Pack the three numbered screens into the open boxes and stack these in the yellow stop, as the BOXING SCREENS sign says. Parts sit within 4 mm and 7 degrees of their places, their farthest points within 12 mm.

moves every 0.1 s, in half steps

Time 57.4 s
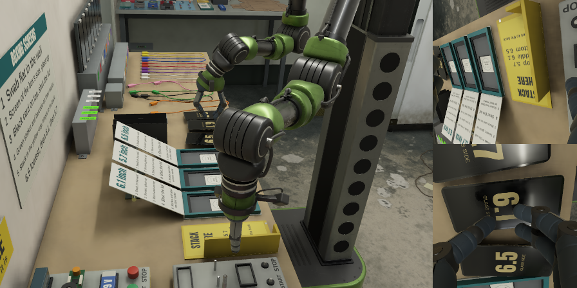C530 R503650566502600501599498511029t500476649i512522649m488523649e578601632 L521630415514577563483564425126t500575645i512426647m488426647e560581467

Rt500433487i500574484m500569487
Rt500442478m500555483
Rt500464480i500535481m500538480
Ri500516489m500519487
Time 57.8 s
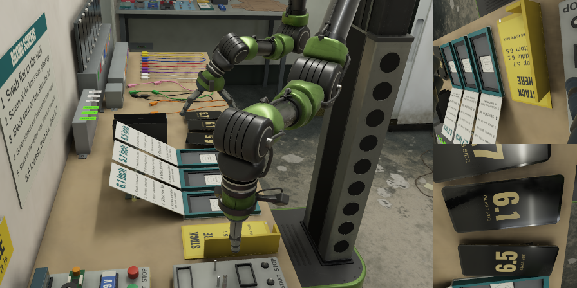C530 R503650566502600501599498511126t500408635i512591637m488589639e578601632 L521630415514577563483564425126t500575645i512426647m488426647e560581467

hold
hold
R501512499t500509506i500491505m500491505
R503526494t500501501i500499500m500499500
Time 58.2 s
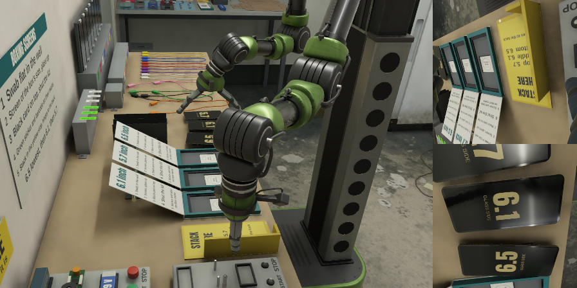C530 R503650566502600501599498511126t500398628i512602629m488601629e577601632 L521630415514577563483564425126t500575645i512426647m488426647e560581467

R504540493499498499500t500503502i500498501m500498501
R505546491t500505503i500495502m500495503
R505546491t500505503i500495503m500494503
R504540493t500505503i500495503m500495503
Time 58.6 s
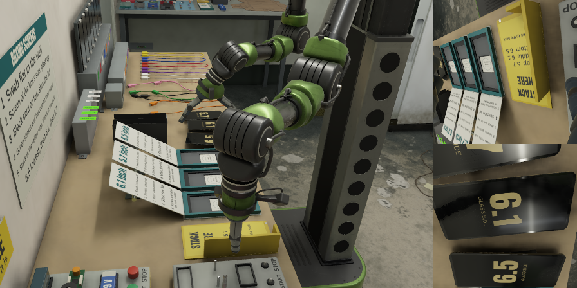C530 R504656564503600500599497511126t500405632i512595633m488595633e577601631 L521630415514577563483564425126t500575645i512426647m488426647e560581467

R503528494t500501500i500499500m500500499
R503518497499500501500t500503502i500497502m500498501
Rm500497502
R501504501i500499501m500498502
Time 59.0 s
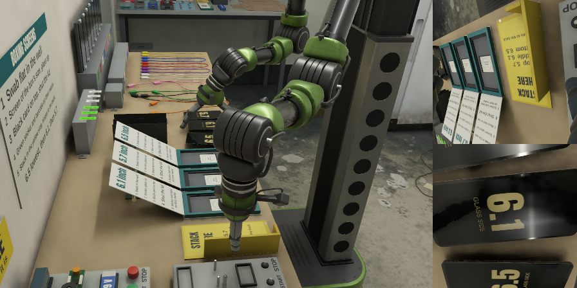C530 R504661563503600500599498512126t500409634i512591636m488591635e577601631 L521630415514577563483564425126t500575645i512426647m488426647e560581467

Rt500504503i500497502m500497502
Rt500500501i500498501m500499500
Rt500503502i500496503m500497502
Rt500499499i500501500m500501500
Rt500508506i500493505m500494505
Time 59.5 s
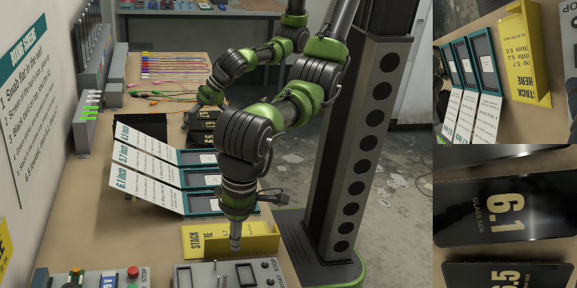C530 R504661563502600500599498512126t500411637i512588638m488588637e577601631 L521630415514577563483564425126t500575645i512426647m488426647e560581467

Rt500511507i500489507m500489507
Rt500501501i500497502m500498501
Rt500504502i500495503m500496502
Rt500506503i500494503m500496502
hold
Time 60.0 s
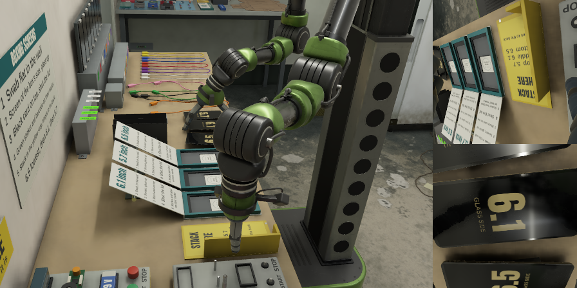C530 R504661563502600500599498512126t500416641i512583642m488583641e577601631 L521630415514577563483564425126t500575645i512426647m488426647e560581467

Rt500507503i500493503m500494503
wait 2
Ri500494503
hold
R501498501
R501494501
R501484501
R503472500
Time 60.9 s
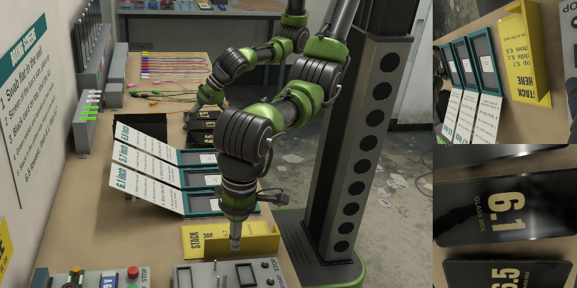C530 R504660563502600500599498512126t500417641i512582642m488583641e577601631 L521630415514577563483564425126t500575645i512426647m488426647e560581467

R503460494
R503456479
R504454453496500499500
R508462422491500498500
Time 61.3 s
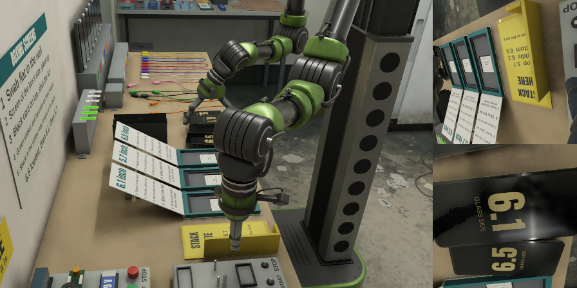C530 R504654559503600499599498512126t500417641i512582642m488583641e575601629 L521630415514577563483564425126t500575645i512426647m488426647e560581467

R508474392486498498500
R511488373481498497500
R511496362479498497500
R512498361477500498500
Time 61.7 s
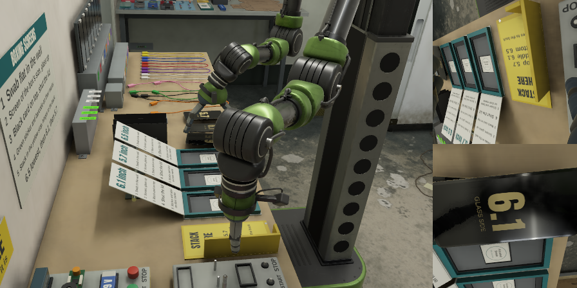C530 R506652539504599490599497513126t500417641i512582642m488583641e569601621 L521630415514577563483564425126t500575645i512426647m488426647e560581467

R511498359477500498500
R511498359477498498500t500507504i500495502
R512498358476498497500
R512498358476498497500
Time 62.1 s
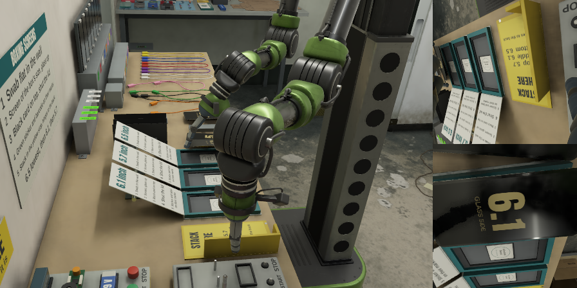C530 R508652515506597478599497514126t500417641i512583642m488583641e563599609 L521630415514577562483564425126t500575645i512426647m488426647e561581468

R511498359476500497500
R511498359477498498500
R511498359477498498500
R512498361477498498500
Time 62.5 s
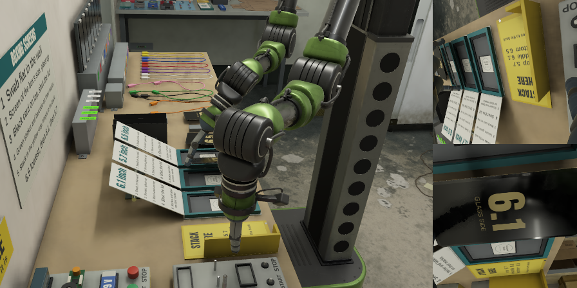C530 R510652495507594468599497515126t500417641i512583642m488583641e559594595 L521630415514577562483564425126t500575645i512426647m488426647e561581468

R512498361476500497500
R511498362476500497500
R510498366477500498500
R511498383480498498500
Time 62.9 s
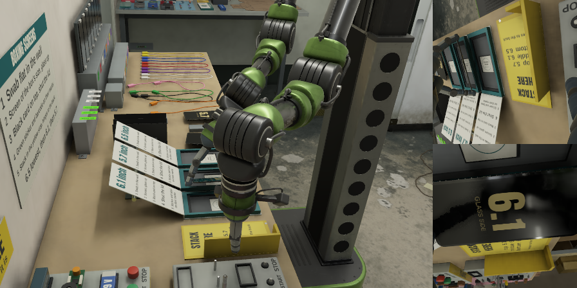C530 R512652470509589455599498515126t500417641i512583642m488583641e555586579 L521630415514577562483564425126t500575645i512426647m488426647e561581468

R509496412484498499500
R507496444
hold
hold
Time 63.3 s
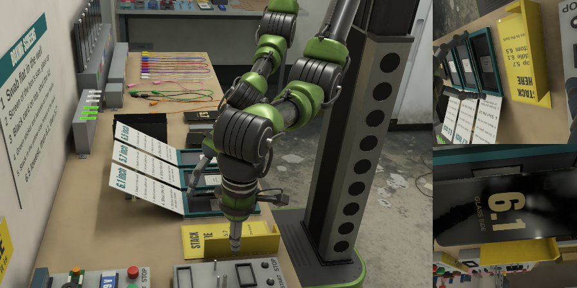C530 R513652460510586451599498516126t500417641i512583642m488583641e553578569 L521630415514577563483564425126t500575645i512426647m488426647e561581468

R501498501
hold
hold
R500504500500502500500
R500510497
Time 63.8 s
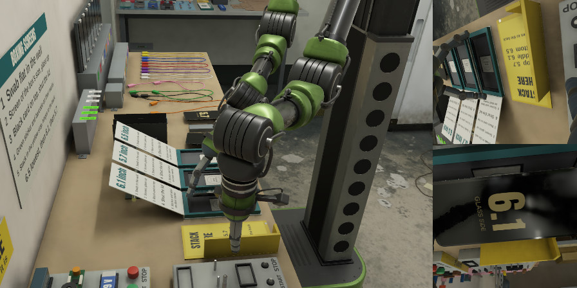C530 R513652460510586450599498516126t500417641i512583642m488583641e553578569 L521630415514577563483564425126t500575645i512426647m488426647e561581468

R498520496501504501500
R498526496503504503500
R501524499
R501516501
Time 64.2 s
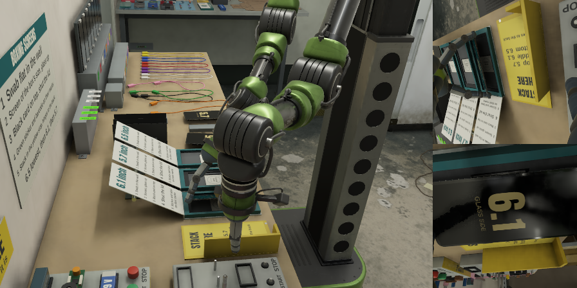C530 R512656459508587451599499514126t500417641i512583642m488583641e552574564 L521630415514577563483564425126t500575645i512426647m488426647e561581468

hold
hold
hold
hold
hold
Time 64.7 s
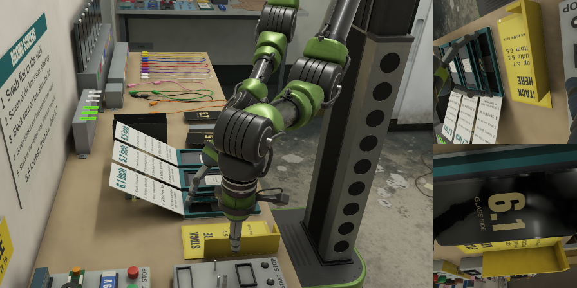C530 R513657459508587451599499514126t500417641i512583642m488583641e551572563 L521630415514577563483564425126t500575645i512426647m488426647e561581468

hold
R503496505
hold
hold
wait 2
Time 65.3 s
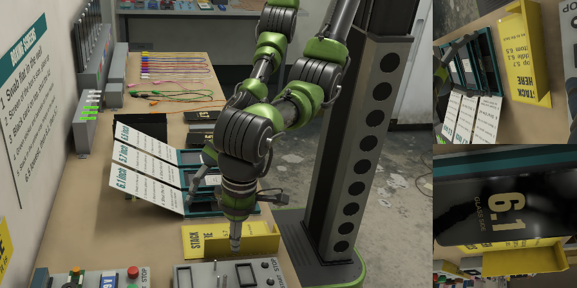C530 R513657459508587451599499514126t500417641i512583642m488583641e552573564 L521630415514577563483564425126t500575645i512426647m488426647e561581468

Rt500503501i500498501m500497501
Rt500501500i500500501m500500501
Rt500499499i500502499m500502499
Rt500497499i500502498m500503498
Rt500496498i500504497m500504497
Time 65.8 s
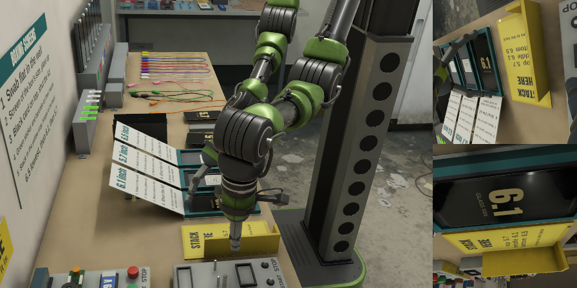C530 R513657459508587452599499514126t500415640i512584641m488584641e552573564 L521630415514577563483564425126t500575645i512426647m488426647e561581468

Rt500493494i500506495m500506495
Rt500495495m500504496
Rt500497497m500502498
Ri500501499
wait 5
R502494504
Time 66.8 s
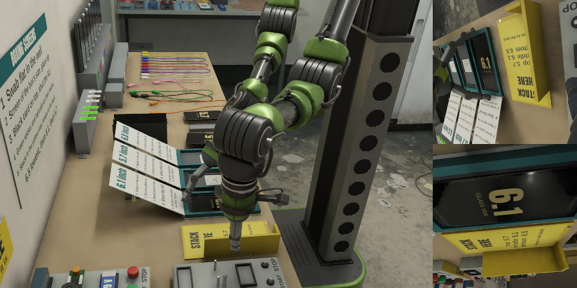C530 R513657459508587452599499514126t500409635i512590636m488590636e552573564 L521630415514577563483564425126t500575645i512426647m488426647e561581468

R502490504
R502480507
R502468510
R500462527503500500500
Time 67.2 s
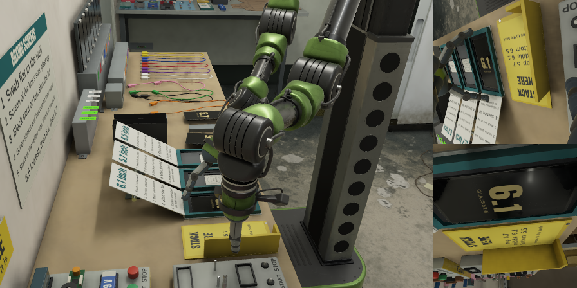C530 R513655459508587451599499514126t500409635i512590636m488590636e552575566 L521630415514577563483564425126t500575645i512426647m488426647e561581468

R496468558507498501500
R494476591510498501500
R490486620514498502500
R489490635514498502500
